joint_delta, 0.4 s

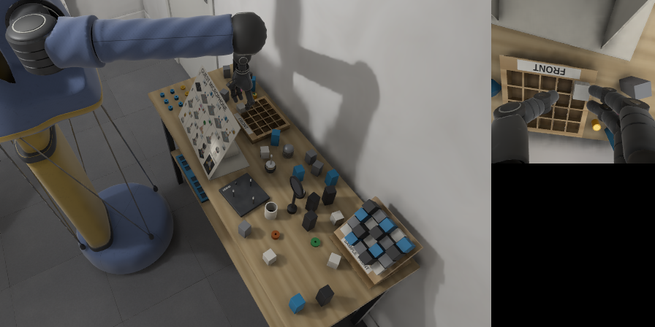R joints 92 21 -125 96 -56 -2 62, 742 -77 98, 1 1 -100, -20 98 0, 51, tips 0 -37 176, 15 37 178, -15 36 178. Torso joints 890. Base. Camera 246 -1256 1296, 24 56 -79, 92 -40 0

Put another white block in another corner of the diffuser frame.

R508564507524484496302501t500500500i500500500m500500500 B500500500
